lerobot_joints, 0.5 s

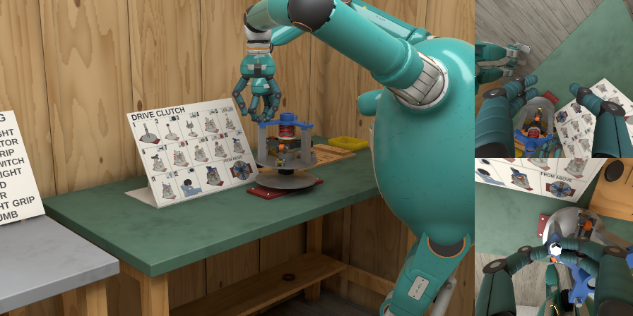R joints 126 33 -118 78 132 -65 152, 506 -40 225, -1 -1 -100, -18 -98 1, 15, tips 0 -17 129, 12 16 131, -12 16 131. L joints 128 78 -105 111 -63 81 71, 408 239 316, 1 0 -100, 95 33 1, 50, tips 0 34 145, 12 -33 147, -12 -33 146. Torso joints 481. Base. Camera -166 1655 604, 39 -88 -26, -91 -41 -1
{"right_j1.pos": 126.3, "right_j2.pos": 33.0, "right_j3.pos": -118.4, "right_j4.pos": 78.3, "right_j5.pos": 131.9, "right_j6.pos": -64.9, "right_j7.pos": 151.9, "right_grip.pos": 12, "right_thumb_x.pos": 0.0, "right_thumb_y.pos": -16.5, "right_thumb_z.pos": 129.5, "right_index_x.pos": 11.5, "right_index_y.pos": 16.0, "right_index_z.pos": 131.1, "right_middle_x.pos": -11.5, "right_middle_y.pos": 15.7, "right_middle_z.pos": 131.1, "left_j1.pos": 127.8, "left_j2.pos": 77.8, "left_j3.pos": -105.1, "left_j4.pos": 111.4, "left_j5.pos": -62.6, "left_j6.pos": 81.1, "left_j7.pos": 71.0, "left_grip.pos": 39, "left_thumb_x.pos": 0.0, "left_thumb_y.pos": 33.7, "left_thumb_z.pos": 145.3, "left_index_x.pos": 11.5, "left_index_y.pos": -32.9, "left_index_z.pos": 146.6, "left_middle_x.pos": -11.5, "left_middle_y.pos": -32.9, "left_middle_z.pos": 146.4, "t1.pos": 481.0, "forward.pos": 0.0, "left.pos": 0.0, "turn_left.pos": 0.0}

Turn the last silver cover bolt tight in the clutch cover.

{"right_j1.pos": 121.7, "right_j2.pos": 35.6, "right_j3.pos": -109.6, "right_j4.pos": 79.1, "right_j5.pos": 123.5, "right_j6.pos": -69.9, "right_j7.pos": 104.0, "right_grip.pos": 13, "right_thumb_x.pos": 0.0, "right_thumb_y.pos": -16.8, "right_thumb_z.pos": 129.5, "right_index_x.pos": 11.5, "right_index_y.pos": 16.2, "right_index_z.pos": 131.0, "right_middle_x.pos": -11.5, "right_middle_y.pos": 16.0, "right_middle_z.pos": 131.1, "left_j1.pos": 128.0, "left_j2.pos": 77.9, "left_j3.pos": -105.1, "left_j4.pos": 111.5, "left_j5.pos": -62.6, "left_j6.pos": 81.3, "left_j7.pos": 71.0, "left_grip.pos": 40, "left_thumb_x.pos": 0.0, "left_thumb_y.pos": 34.0, "left_thumb_z.pos": 145.3, "left_index_x.pos": 11.5, "left_index_y.pos": -33.4, "left_index_z.pos": 146.6, "left_middle_x.pos": -11.5, "left_middle_y.pos": -33.2, "left_middle_z.pos": 146.4, "t1.pos": 480.4, "forward.pos": 0.0, "left.pos": 0.0, "turn_left.pos": 0.0}
